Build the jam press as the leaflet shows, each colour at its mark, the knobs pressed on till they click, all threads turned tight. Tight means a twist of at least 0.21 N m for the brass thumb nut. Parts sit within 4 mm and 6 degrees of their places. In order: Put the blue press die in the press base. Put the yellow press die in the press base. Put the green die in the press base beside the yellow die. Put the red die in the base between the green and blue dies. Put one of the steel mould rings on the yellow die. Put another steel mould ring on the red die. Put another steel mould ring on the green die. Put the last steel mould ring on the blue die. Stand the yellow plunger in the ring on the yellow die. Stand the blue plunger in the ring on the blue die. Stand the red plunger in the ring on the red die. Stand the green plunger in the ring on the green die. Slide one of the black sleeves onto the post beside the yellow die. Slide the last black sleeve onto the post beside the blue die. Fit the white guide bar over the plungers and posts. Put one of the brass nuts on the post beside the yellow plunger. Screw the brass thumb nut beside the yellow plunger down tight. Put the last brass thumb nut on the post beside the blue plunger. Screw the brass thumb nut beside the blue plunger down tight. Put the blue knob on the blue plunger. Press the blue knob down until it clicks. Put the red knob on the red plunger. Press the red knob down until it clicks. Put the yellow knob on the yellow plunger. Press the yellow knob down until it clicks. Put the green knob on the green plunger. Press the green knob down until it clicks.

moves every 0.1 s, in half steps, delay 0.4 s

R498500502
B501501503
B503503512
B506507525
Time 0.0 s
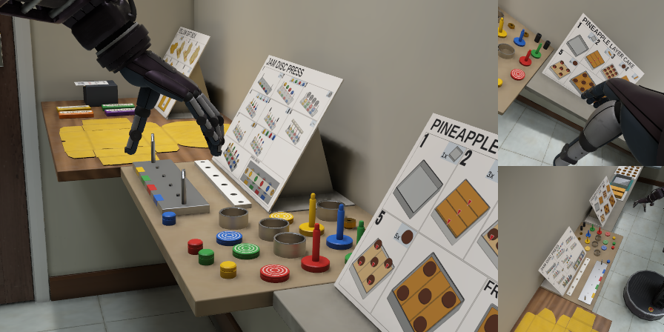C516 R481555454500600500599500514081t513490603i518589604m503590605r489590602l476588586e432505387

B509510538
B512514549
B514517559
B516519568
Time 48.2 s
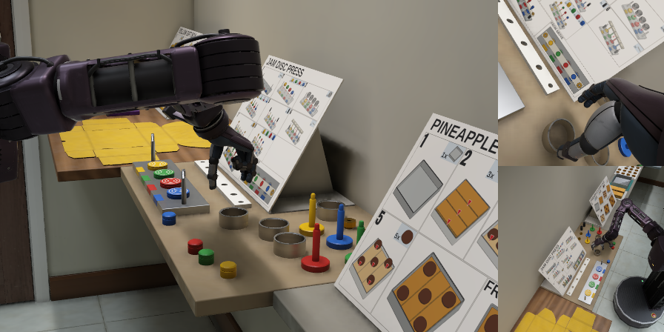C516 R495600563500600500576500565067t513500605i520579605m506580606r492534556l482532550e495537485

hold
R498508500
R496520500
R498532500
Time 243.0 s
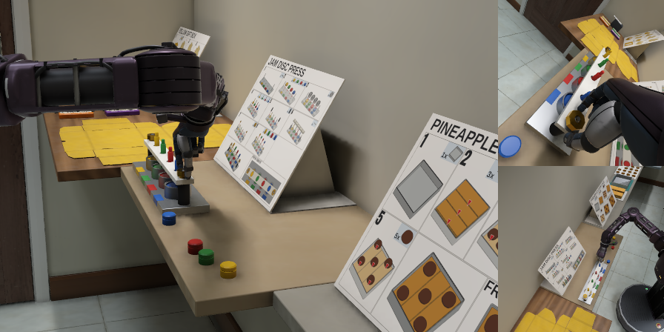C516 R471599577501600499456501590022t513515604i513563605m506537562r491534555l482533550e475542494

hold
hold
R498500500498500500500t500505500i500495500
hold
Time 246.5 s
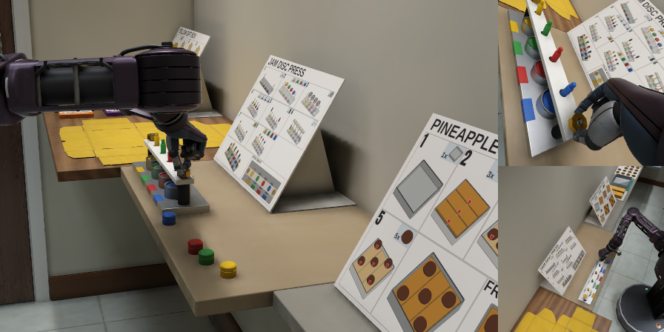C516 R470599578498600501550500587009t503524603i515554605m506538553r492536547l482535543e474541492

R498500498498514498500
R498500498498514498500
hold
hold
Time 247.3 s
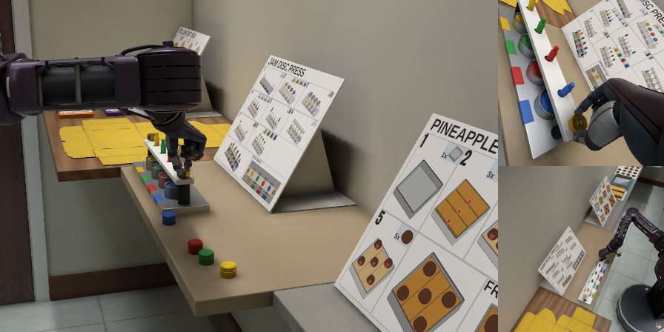C516 R470599578499600501556500583009t503524603i515553605m506538553r492536547l482535543e475541494

R498494498t501495500i500504500
R500484496498502500500t505488501i499511500m500499503r500500501l500500501
R498474494498502500500t507490501i498512499m500500505r500499503l501498503
R492474478498508500500t508495501i498508499r500498506l500498504e494486482
R484482458500514498500i498501500m499500505l500499502
R479498436498522498500t504501500i499498500l500500501
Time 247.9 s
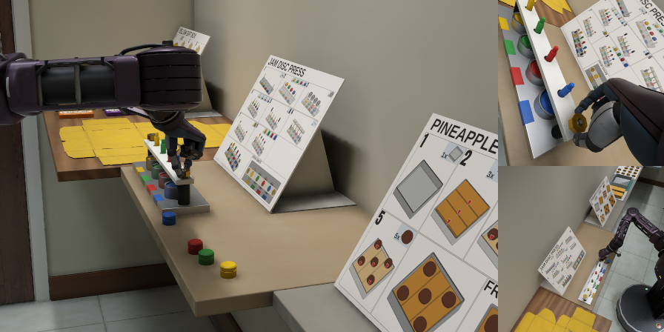C516 R470598578499600501557500582014t502521603i516557606m506538553r492536547l482535543e474541494

R477514428498526498500m500499504r500500503l500500501
R481540438498528498500r500500502
R484562458498526498500i500499500r500500502l500500501
R492562480498520500500l500500501
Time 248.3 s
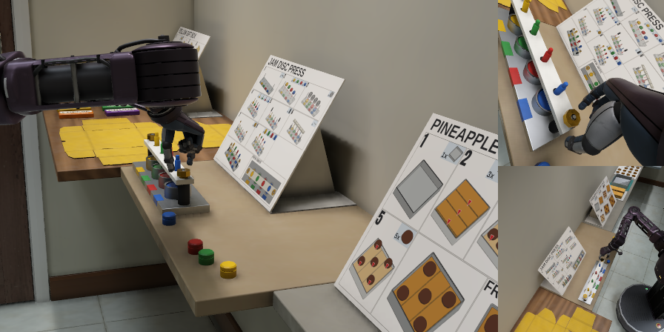C516 R469594574499600500561500579028t510513604i513568605m506538559r492534552l482533546e474539490

R496548492498514500500l500500501
R498524498l501500502
hold
Rt500500501
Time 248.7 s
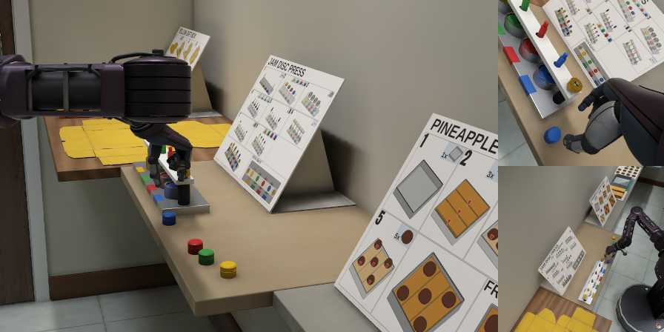C516 R465600562501600500574500567025t512513604i513566605m506537562r492534555l482533547e472544484

Rl500500501
hold
R500504502
R500516504
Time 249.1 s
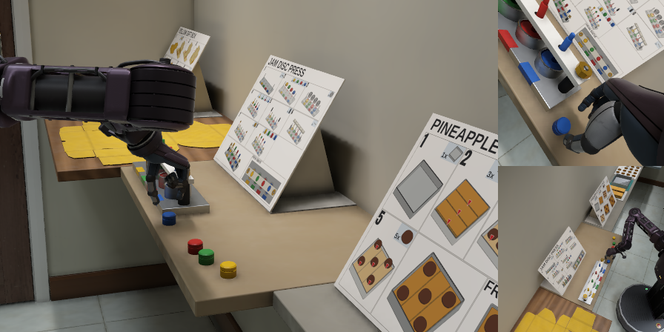C516 R465607561500600499578500563025t512513604i513565605m506537562r492534555l482533549e473546486

R498528504
R498536504e504510510
R498536502e504510510
R500530502e502506508
R498520500
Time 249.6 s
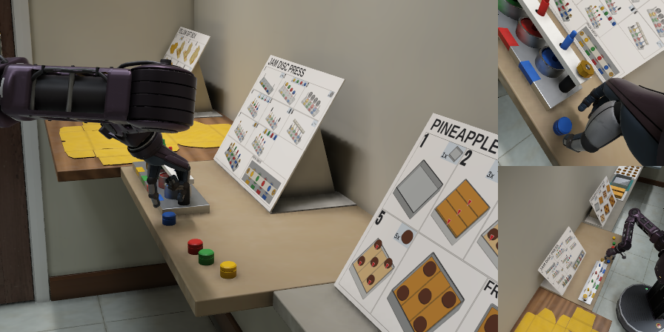C516 R465609561501600499578500563025t512513605i513565605m506537562r492534555l482533550e473547486

R498510500
hold
hold
Rt501505500i500496500
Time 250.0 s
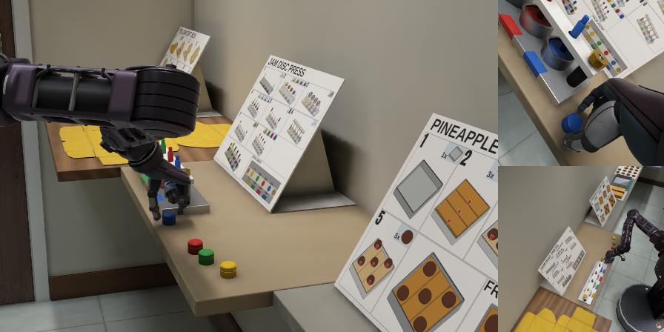C516 R465615561500600499578501563025t512513605i513565605m506537562r492534555l482533550e474548489

hold
R498498502500502500500t500505500i499496500
Rt500505500i500496500
Rt500505500i500496500
R498500500t500505500i500496500
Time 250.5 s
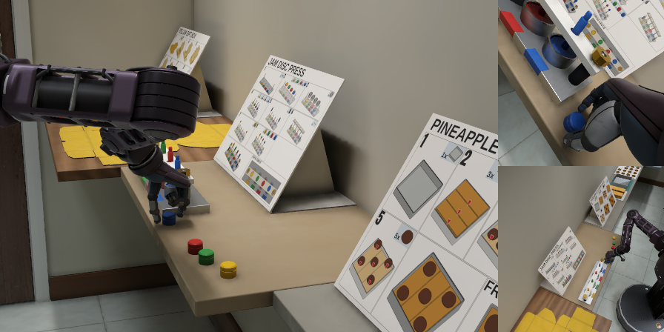C516 R465616561501600499578500563022t513516605i513563605m506537562r492534555l482533550e474549489

Rt500505499i500496500
hold
Rt501514496i502487496m500500498r500500498l500500498
Rt502523492i504477492m500500497
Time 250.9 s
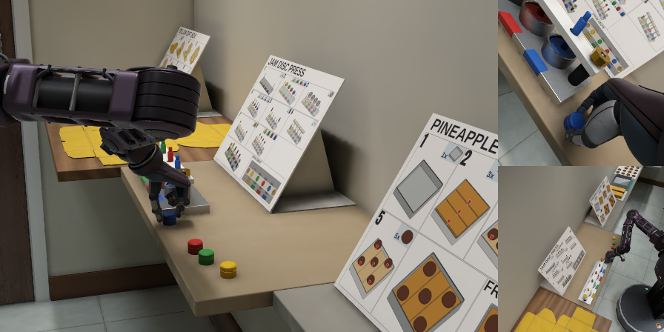C516 R465616562500600499578500562014t513521605i513558605m506537562r492534555l482533550e474549489

R498498500t502525490i504475490r500500497
R498484502t502526490i503475490m500500497l501500498
R498468502t503525490r500500498
R500442504t505525490m500500497r500500498l501500498
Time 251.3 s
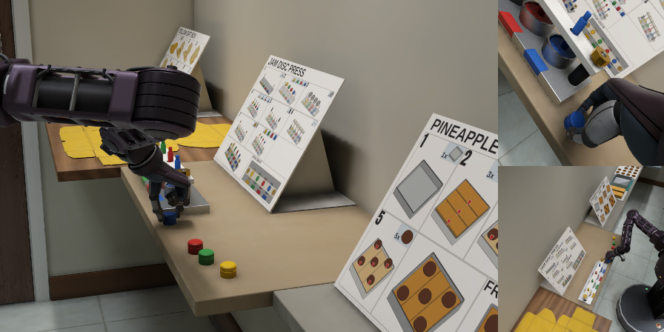C516 R465616561500600499578500562011t513523604i513557605m506537561r492534554l482533549e474549489

R500424506500504500500r500500498l500500498
R500404514
R498400526500506500500t506524490m500500498r500500498l500500498e500444516
R500408542e500426540
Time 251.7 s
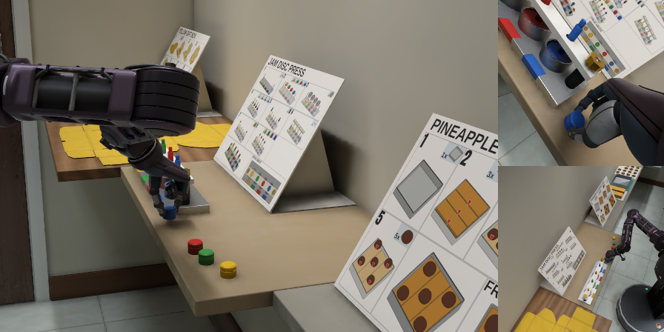C516 R465612562500600499578500562009t511525604i517556605m506537558r492534552l483533547e474548489

R501426558500506500500e499418560
R501452576t506524490i500474489m500501498r499501499l500501499e497424580
R503474590500506500500e495438598
R505492592e493460600
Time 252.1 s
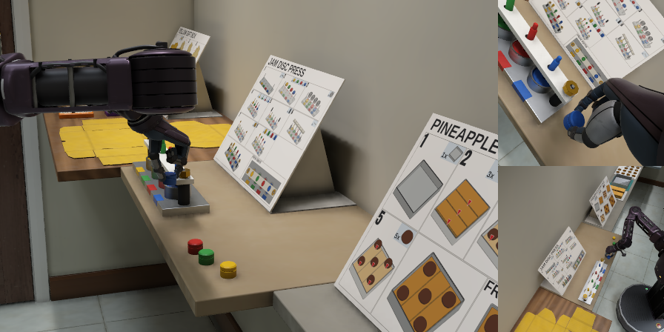C516 R465594565500600500580500560009t512525604i517557605m506537555r492533549l482533545e473541488

R503502584500504498500e495482588
R501510560t504525490r500501499l500501499
R500514536500502500500
R500510514
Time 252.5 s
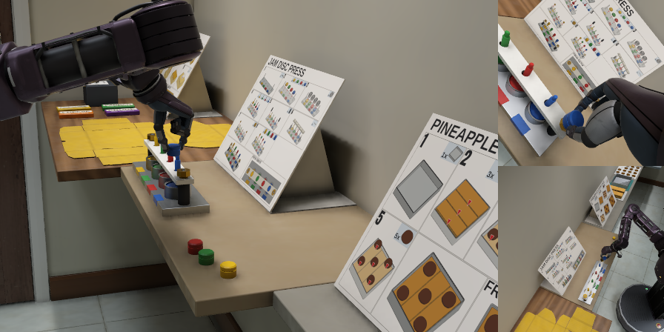C516 R466586579500600499582501557010t514525604i517556605m506538553r491534548l482534544e473526503

hold
R498500500502500498500
hold
hold
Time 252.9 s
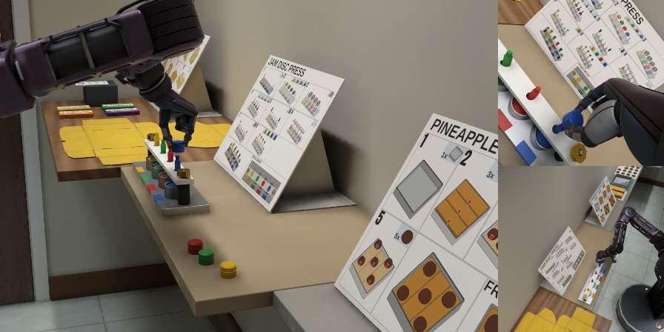C516 R467588590500600498583501556010t515524604i517556605m506538553r492535547l482535543e472524516

hold
R498500496
R498500492
R498504494
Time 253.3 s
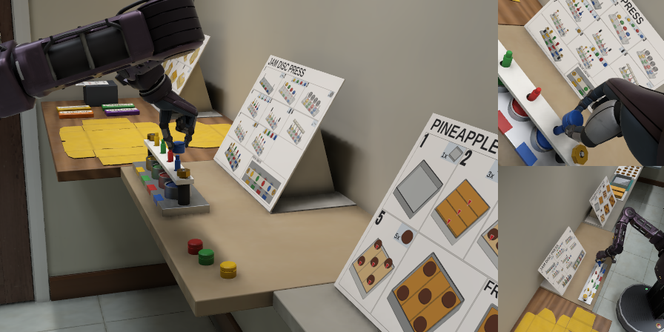C516 R467588590501600499583500556010t516524604i517556605m506538553r492535547l482535543e472525517

R498506496
R498508500
R498510500
R498512500t504525490r500501500
R498512500
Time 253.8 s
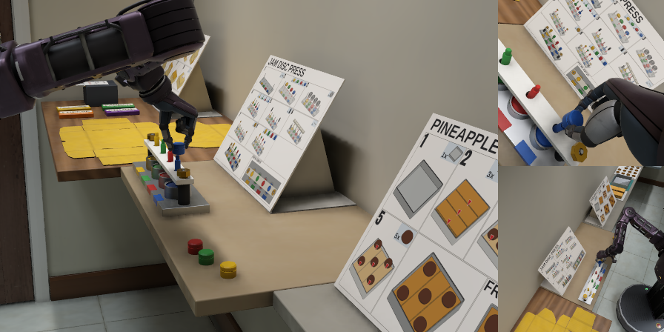C516 R467589589501600499583500556010t516524604i517556605m506538553r492535547l482535543e472525516

R498508500
hold
R498500500
hold
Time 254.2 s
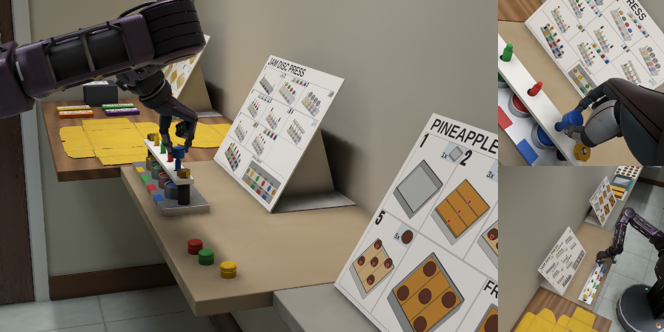C516 R467591589501600499583500556010t517524604i517556605m506538553r492535547l482535543e473526516

hold
Rt500513496i499486495
R498498500t499500500i500500501
R498496500t500498500i501502500
R498494500t500496500i501504500
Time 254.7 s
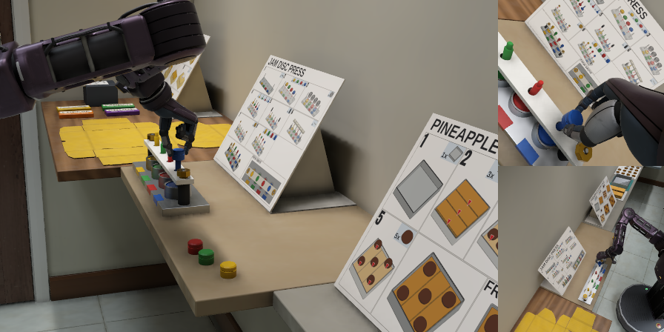C516 R467592589501600499583500556010t518524604i516556605m506538553r492536547l482535543e473527517

R496486500t499490500i500508500m500499502r500500501l500500501
R492476498t497490500i498509500m500500505r500499504l501498502
R484474496t496494500i497504500m500500505r500499503l500498504e492472494
R476480492t497499500m500500505r500499505l500499503e488464500
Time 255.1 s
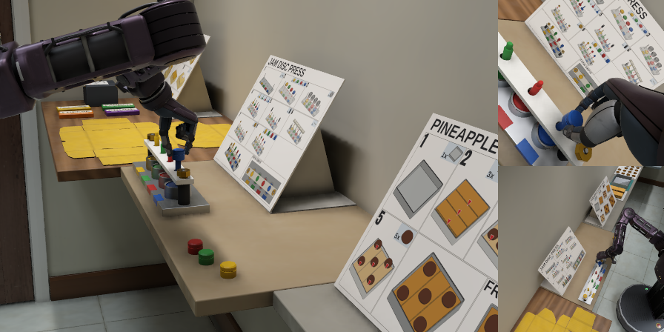C516 R467592589501600499583500556013t518522605i516558606m506538553r492536547l482535543e473527516

R470490490t498501500m500499504r500499504e490472502
R472500490m500499503r500499504l500500501e496488502
R482510492r500500502l500500501e500502504
R492518498t499500500i499500500m500500501l500500501e504510504
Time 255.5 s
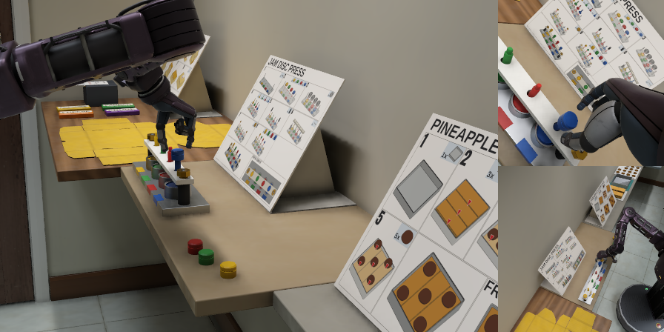C516 R466588589501600499583500556027t515513605i515566606m506537557r492535550l482533545e472524516

R496524500r500500501l500500501e504512506
R496526500l500500501e504512506
R498526498l501500501
Rl501500502
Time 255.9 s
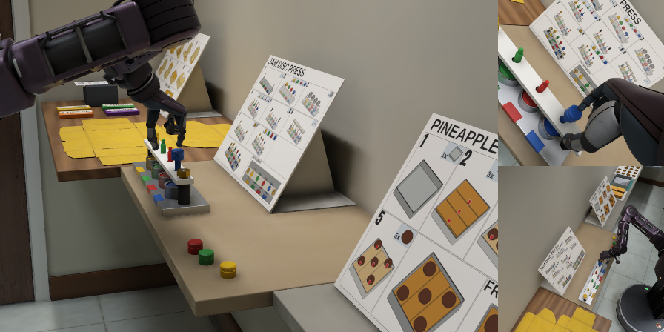C516 R461588587501600499583500556025t513514605i513565606m506536561r492534555l482533547e471521517

Ri501498500
hold
Ri502498500
R498516498i501498501
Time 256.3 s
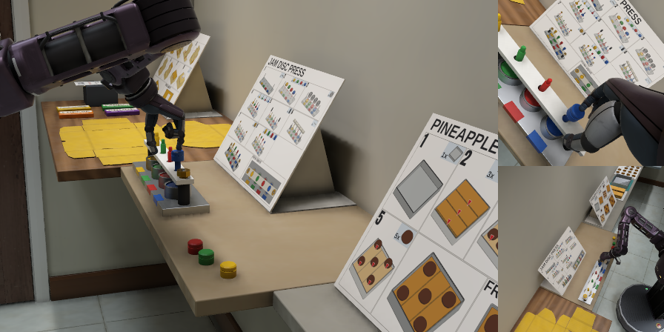C516 R461589587503600501583497556025t513514604i512567605m506536562r492534556l482533548e471522517

R498508500i501497501
R498500500i501497501
R500490500i501496501
R500478500
R498468498
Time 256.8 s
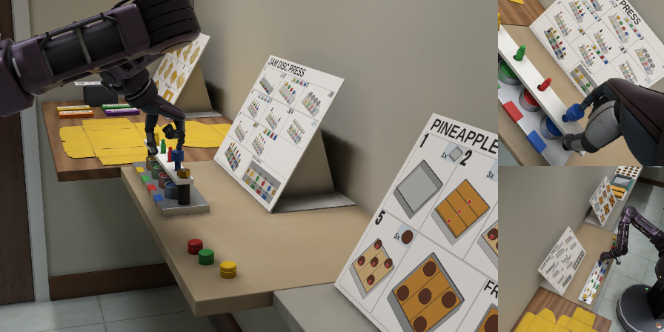C516 R461589587503600501583497556026t513514604i512567605m506536562r492534556l482533550e471522517

R502470486500498502500i500501500
R508480466500496502500
R519488438500494500500i499502499
R527492412500492500500e501524384
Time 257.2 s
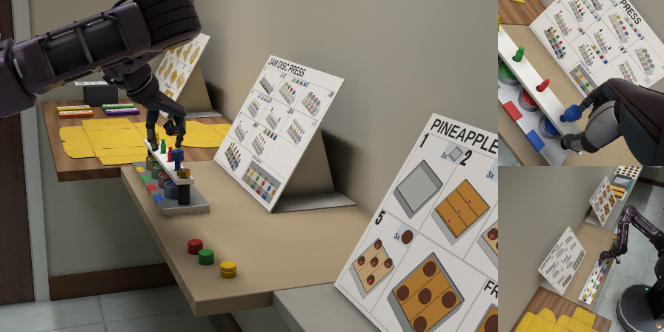C516 R461587587501600500583499556024t513513605i513563606m506536562r492534556l482533550e471521516

R533494394500490500500
R533496386498488500500
R535498384498488500500
R533504384498488500500
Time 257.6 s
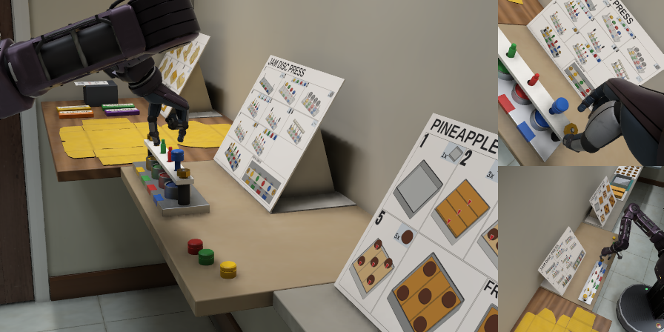C516 R464583579500600500582500558024t512513605i513564605m506536562r492534556l482533550e471521507

R533514386500488500500
R533526388498488500500e423626385
R531542398498488500500e413596401
R529560410498490500500e413554419
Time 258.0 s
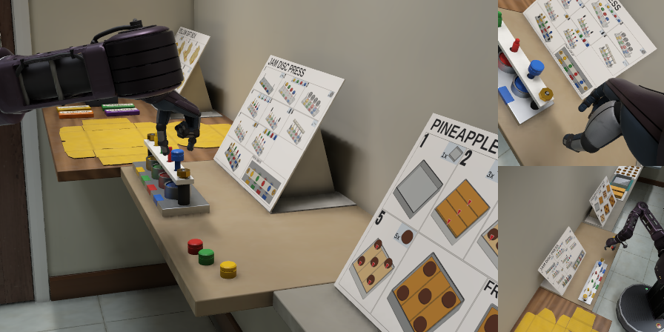C516 R471582557500600500577500564025t512513605i512565605m506536562r492534556l482533550e468533479

R523574432498490498500e427530439
R514582454498490498500
R508576474498492498500
R504560488500494500500
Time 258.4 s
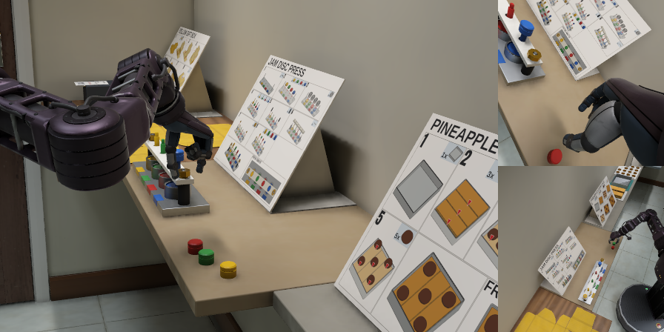C516 R477588536500600500571500570025t512513605i512565605m506536562r492534556l482533550e455556456

R500538496
R500516502500498500500
hold
hold
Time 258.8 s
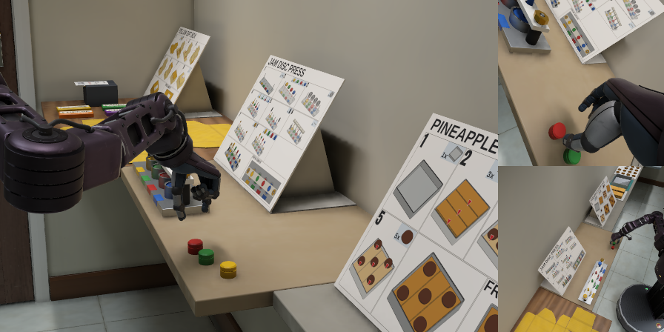C516 R480603527500600499567500574025t512513605i512565605m506536562r492534556l482533550e443561447

R498500502
R498502502
R498510502
R500522502
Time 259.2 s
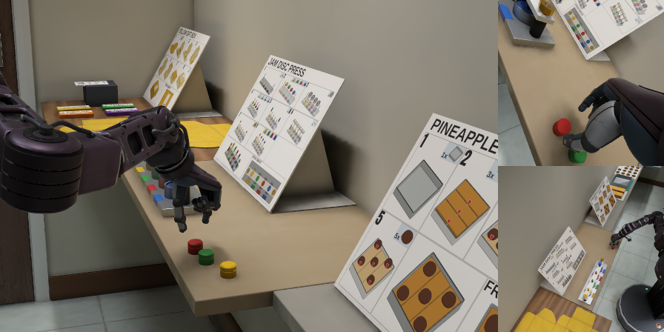C516 R480606527500600499566500575025t512513605i512565605m506536562r492534556l482533550e443561446

R502534502
R502538504
R500536502
R498528502
R498516502
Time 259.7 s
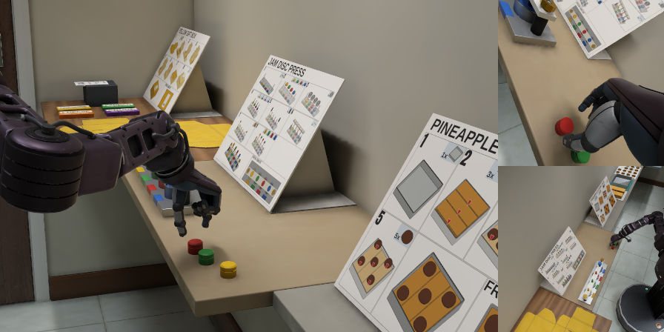C516 R480609527500600500566500575025t512513605i512565605m506536562r492534556l482533550e443561446

hold
hold
hold
hold
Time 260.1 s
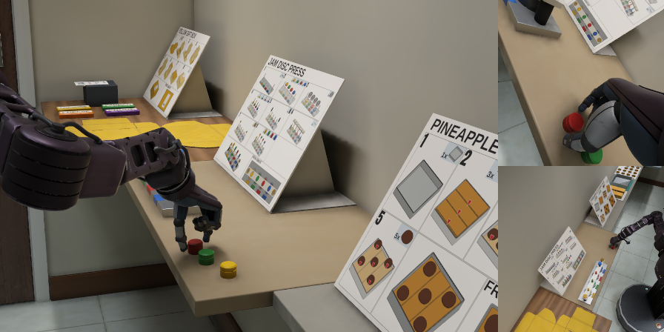C516 R480616527500600499566500575025t512513605i512565605m506536562r492534556l482533550e444560447

hold
R500500502
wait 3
Rt500505500i500496500
hold
Rt500505500i500496500e502492500
Rt500504500i500496500
Rt500504500i500496500
Rt500504500i500496500
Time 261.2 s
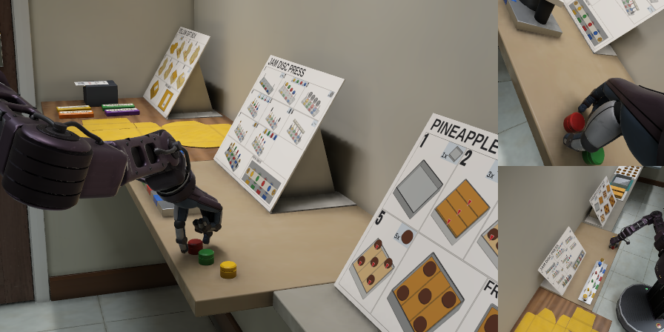C516 R480616527500600500566500575022t513516605i512563605m506536562r492534556l482533550e444560447

Rt500505500i500496500
Rt500501500i501500500
Rt501510498i502491498m500500499r500500499l500500499
Rt502519494i503481494m500500497r500500497l500500498
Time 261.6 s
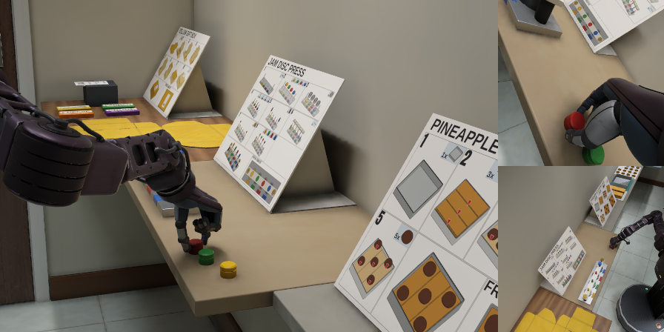C516 R480616527500600499566500575014t513521605i512558605m506536562r492534556l482533550e445559447

Rt503526490i504475490
Rm500500497l501500498
R500490500t503525490i502474489m500500497r500500498l501500498
R500474502r500500498
R498450504t508524490m500500497r500500498l500500498
